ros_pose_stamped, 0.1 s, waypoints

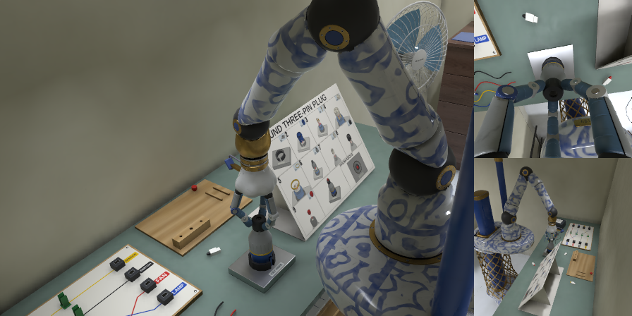R 367 102 150, 0 0 -100, -65 -76 0, 29, tips 0 -23 146, 20 11 147, -19 11 146. Base. Camera -148 714 795, 58 -63 -51, -76 -64 -8
pose: {position: {x: 0.3675, y: 0.1018, z: 0.1496}, orientation: {x: 0.938, y: -0.346, z: -0.001, w: 0.001}}
gripper: {position: 0.0294}
thumb: {thumb_x: 0.0000, thumb_y: -0.0226, thumb_z: 0.1459}
index: {index_x: 0.0203, index_y: 0.0111, index_z: 0.1466}
middle: {middle_x: -0.0195, middle_y: 0.0111, middle_z: 0.1463}
base: {forward: 0.0000, left: 0.0000, turn_left: 0.000}

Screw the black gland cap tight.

pose: {position: {x: 0.3675, y: 0.1017, z: 0.1504}, orientation: {x: 0.967, y: -0.254, z: -0.001, w: 0.001}}
gripper: {position: 0.0314}
thumb: {thumb_x: 0.0000, thumb_y: -0.0246, thumb_z: 0.1449}
index: {index_x: 0.0213, index_y: 0.0121, index_z: 0.1456}
middle: {middle_x: -0.0197, middle_y: 0.0119, middle_z: 0.1459}
base: {forward: 0.0004, left: -0.0004, turn_left: 0.000}
